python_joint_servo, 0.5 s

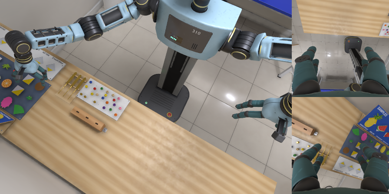R joints 59 41 -6 55 29 -99 43, 588 -544 276, 28 -9 -96, 43 -88 21, 91, tips 19 -53 131, 19 54 132, -19 54 132, -19 -54 132. L joints 165 53 -137 89 128 -110 116, 404 341 528, 0 0 -100, 0 -100 0, 112, tips 19 66 131, 19 -66 131, -19 -66 131, -19 66 131. Torso joints 780. Base. Camera 716 68 1078, -36 -12 -93, -47 88 6
right.servo_j([1.023, 0.712, -0.100, 0.965, 0.502, -1.734, 0.743])
right.gripper.move(0.091)
right.move_thumb(0.019, -0.053, 0.131)
right.move_index(0.019, 0.054, 0.132)
right.move_middle(-0.019, 0.054, 0.132)
right.move_ring(-0.019, -0.054, 0.132)
left.servo_j([2.871, 0.919, -2.386, 1.558, 2.237, -1.915, 2.020])
left.gripper.move(0.112)
left.move_thumb(0.019, 0.066, 0.131)
left.move_index(0.019, -0.066, 0.131)
left.move_middle(-0.019, -0.066, 0.131)
left.move_ring(-0.019, 0.066, 0.131)
torso.move(0.780)
base.move(0.000, 0.000, 0.000)

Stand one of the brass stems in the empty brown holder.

right.servo_j([0.621, 0.673, 0.033, 1.243, 0.484, -1.828, 1.136])
right.gripper.move(0.041)
right.move_thumb(0.019, -0.027, 0.112)
right.move_index(0.019, 0.028, 0.112)
right.move_middle(-0.019, 0.028, 0.112)
right.move_ring(-0.019, -0.028, 0.112)
